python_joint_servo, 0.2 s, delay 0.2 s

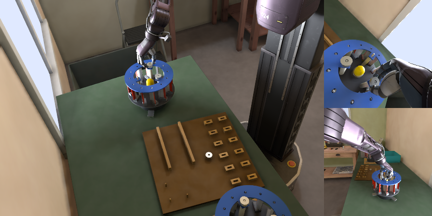R joints 101 72 -125 112 53 -55 75, 462 -328 1033, -13 5 -99, 94 -32 -14, 17, tips 14 24 104, 20 54 106, 6 53 106, -9 35 47, -18 35 43. Torso joints 812. Base. Camera 1038 526 1853, -40 -56 -73, -75 65 -9
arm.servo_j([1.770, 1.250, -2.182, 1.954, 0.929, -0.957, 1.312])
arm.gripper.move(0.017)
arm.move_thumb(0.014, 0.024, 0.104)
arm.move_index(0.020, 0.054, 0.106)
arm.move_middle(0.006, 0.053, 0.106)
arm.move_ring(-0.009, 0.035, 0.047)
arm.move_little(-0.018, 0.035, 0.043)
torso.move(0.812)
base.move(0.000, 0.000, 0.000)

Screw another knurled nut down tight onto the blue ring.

arm.servo_j([1.697, 1.046, -2.114, 1.872, 1.065, -1.420, 2.216])
arm.gripper.move(0.003)
arm.move_thumb(0.014, 0.038, 0.100)
arm.move_index(0.019, 0.047, 0.103)
arm.move_middle(0.005, 0.044, 0.102)
arm.move_ring(-0.009, 0.036, 0.047)
torso.move(0.816)
